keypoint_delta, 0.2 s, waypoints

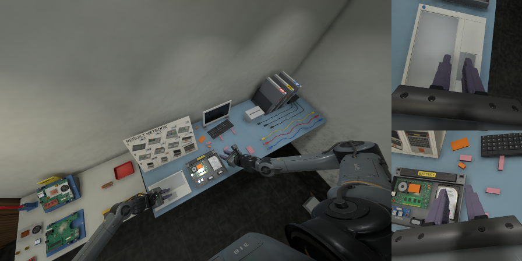R 182 831 256, -48 74 47, 71 0 71, 31. L -172 905 31, 56 78 28, 45 0 -89, 24. Base. Camera 967, 0 89 46, 100 0 0

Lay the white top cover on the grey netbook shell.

R501500501500500498499499499 L510527503500499502500499502 B500500500
